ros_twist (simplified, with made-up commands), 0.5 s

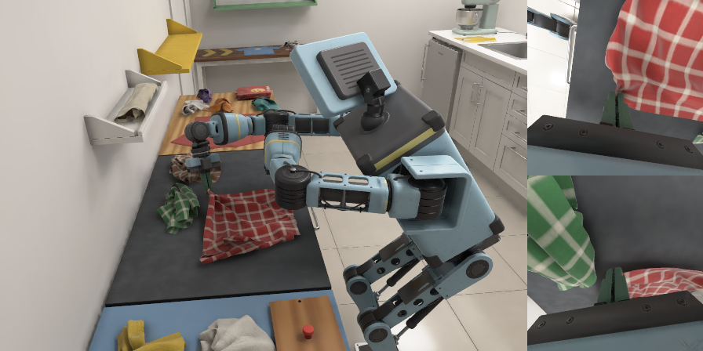R 665 -152 865, -11 35 -93, -91 -41 -4, 2. L 413 -151 856, 6 -10 -99, 99 12 5, 2. Base. Camera 529 1168 1600, -4 -88 -46, -100 7 -4

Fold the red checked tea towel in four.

right_twist: {linear: {x: -0.001, y: 0.020, z: 0.105}, angular: {x: 0.13, y: -0.05, z: -0.27}}
right_gripper: {position: 0.000}
left_twist: {linear: {x: 0.007, y: 0.065, z: 0.113}, angular: {x: -0.19, y: -0.18, z: -0.18}}
left_gripper: {position: 0.000}
cmd_vel: {linear: {x: 0.000, y: 0.000}, angular: {z: 0.000}}
